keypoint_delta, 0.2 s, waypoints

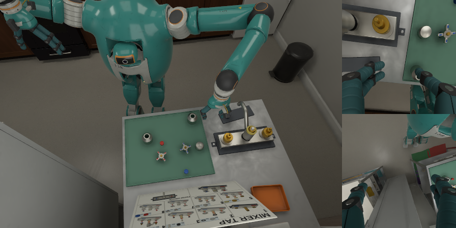R -484 489 572, 0 100 0, 99 0 -13, 126, tips 0 -75 146, 12 74 147, -12 74 147. L 181 751 430, -1 100 -1, -98 -1 -21, 62, tips 0 42 146, 12 -37 147, -12 -37 147. Base. Camera 877, -1 86 50, 100 1 0

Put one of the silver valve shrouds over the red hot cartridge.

L466516514505500496493500509t500497499i500505499m500505499 B500500500
